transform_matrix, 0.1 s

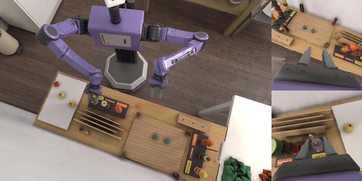R 532 -116 110, 65 -15 -74, -22 -98 0, 44. L 473 301 249, 67 0 -74, 0 -100 0, 39. Base. Camera 701 207 1303, -23 -3 -97, -12 99 0
right matrix: 0.727 -0.217 0.652 0.532 -0.159 -0.976 -0.148 -0.116 0.668 0.004 -0.744 0.110; gripper: 0.044
left matrix: 0.741 0.000 0.672 0.473 0.001 -1.000 0.000 0.301 0.672 0.001 -0.741 0.249; gripper: 0.039
base: 0.000 0.000 0.000

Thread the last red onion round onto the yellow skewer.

right matrix: 0.728 -0.216 0.651 0.532 -0.159 -0.976 -0.147 -0.116 0.667 0.004 -0.745 0.137
